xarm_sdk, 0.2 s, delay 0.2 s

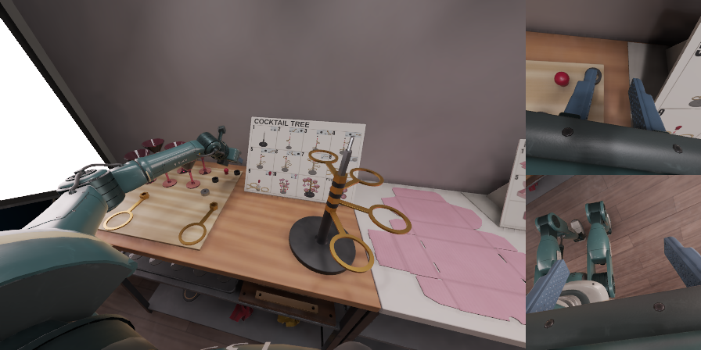R 215 -250 306, 0 0 -100, 0 -100 0, 110. L 665 430 116, 74 4 -67, 6 -100 0, 38. Base. Head 25 34. Camera 109 38 494, 75 35 -56, 43 -90 0
right.set_servo_cartesian([215.4, -249.8, 306.1, -180.0, 0.0, 0.0])
right.set_gripper_position(850)
left.set_servo_cartesian([664.7, 430.1, 116.1, 179.6, -48.1, 3.6])
left.set_gripper_position(294)
base.move(0.0, 0.0, 0.0)
head.move(25.2, 34.4)

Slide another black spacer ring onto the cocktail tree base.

right.set_servo_cartesian([215.4, -249.9, 306.0, -180.0, 0.0, 0.0])
left.set_servo_cartesian([688.6, 455.1, 82.0, 179.5, -48.2, 11.9])
base.move(-0.1, 0.2, 0.0)
